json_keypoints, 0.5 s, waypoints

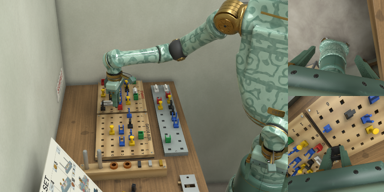R 203 -660 903, -1 1 -100, 95 30 0, 21. L 346 42 899, 0 0 -100, 0 -100 0, 110. Base. Camera 1315 165 1774, -73 -45 -52, -52 85 0
{"right": {"points": [204.3, -660.5, 1022.9, 183.7, -665.8, 903.0, 223.1, -653.3, 902.8]}, "left": {"points": [345.6, 42.3, 1019.3, 345.6, -22.7, 899.3, 345.5, 107.3, 899.3]}, "base": [0.0, 0.0, 0.000]}

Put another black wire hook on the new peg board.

{"right": {"points": [218.2, -678.4, 984.4, 209.9, -683.3, 864.4, 226.0, -671.4, 864.4]}, "left": {"points": [345.7, 42.4, 1019.5, 345.7, -22.6, 899.5, 345.6, 107.4, 899.5]}, "base": [0.0, 0.1, 0.000]}
